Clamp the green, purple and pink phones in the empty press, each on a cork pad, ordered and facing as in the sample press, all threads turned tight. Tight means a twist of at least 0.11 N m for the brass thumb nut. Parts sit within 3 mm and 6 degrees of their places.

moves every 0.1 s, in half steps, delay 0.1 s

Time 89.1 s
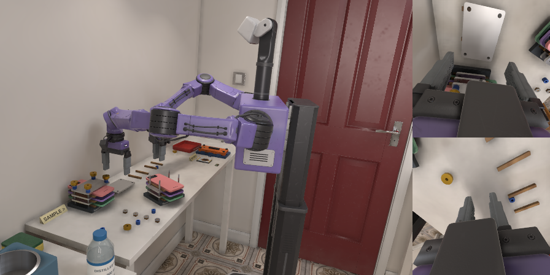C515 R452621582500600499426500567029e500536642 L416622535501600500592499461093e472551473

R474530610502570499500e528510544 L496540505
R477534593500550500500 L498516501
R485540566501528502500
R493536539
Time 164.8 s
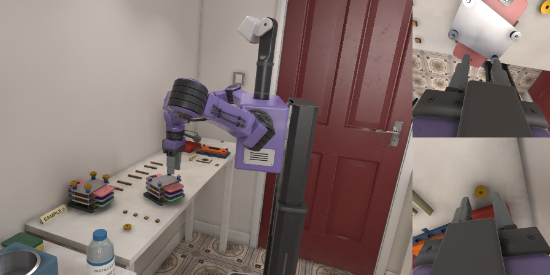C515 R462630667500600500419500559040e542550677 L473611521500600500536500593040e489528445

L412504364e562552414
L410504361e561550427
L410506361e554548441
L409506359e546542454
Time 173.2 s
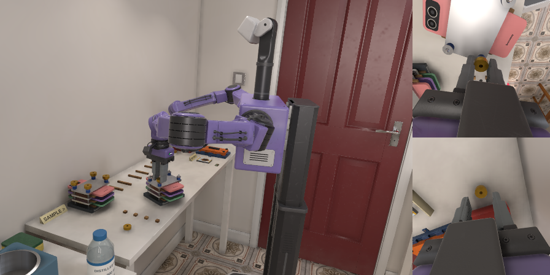C515 R462630667500600500419499559040e542551677 L463617512500600500584500445025e491547435

L501500502500648500500e499528498
L500500500500648500500
L500500500499648498500
L500500500500646500500e501528497
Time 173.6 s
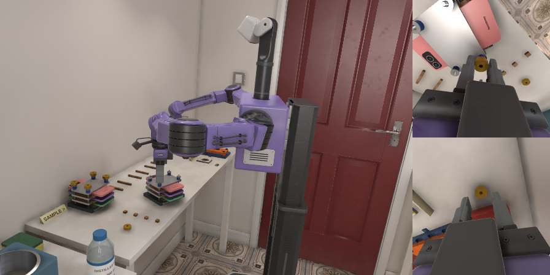C515 R462630667500600500419500559040e542550677 L463617512500600500514500401025e491551434

L500500500500646500500
L500500500500646500500
L500500500500646500500e501524497
L500500500500638500500
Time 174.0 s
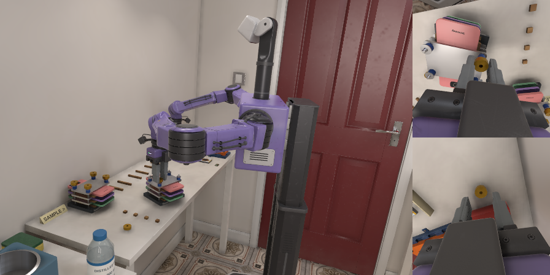C515 R462630667500600500419500559040e542550677 L463617513500600500427500432025e491555434

L500500500500598500500
L500500500500554500500
hold
hold
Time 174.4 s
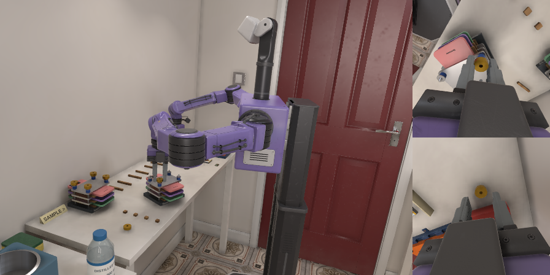C515 R462630667500600500419500559040e542551677 L463617513500600500401500488025e491558433

hold
hold
L500500500500452500510
L500500500500406500509e498488504
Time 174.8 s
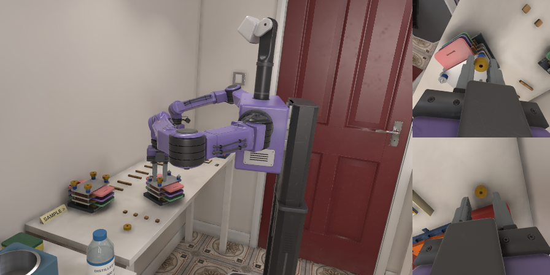C515 R462630667500600500419500559040e542551677 L463617513500600500400500490025e491558433

L500500500500370500500
L500500500500360500500
L500500500500356500500e500480500
L500500500500356500500
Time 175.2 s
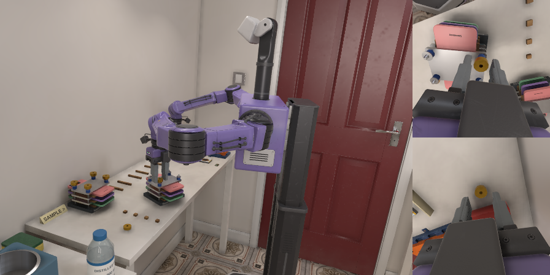C515 R462630667500600500419500559040e542551677 L463617513500600500425500434034e491555434

L502500499500354500500
L500500500500354500500e499480503
L500500500500354500500
L500500500500356500500
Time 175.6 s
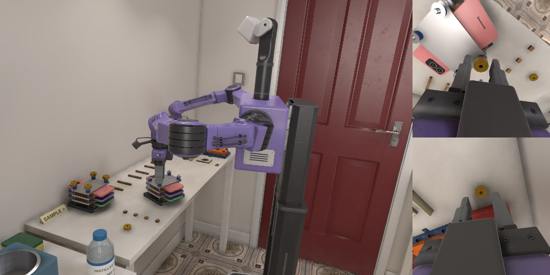C515 R462630667500600500419500559040e542551677 L463617513500600500510500401034e491551434

L500500500500356500500e499478506
L500500500500356500500
L502500499500354500500e501478504
L500498500500354500500
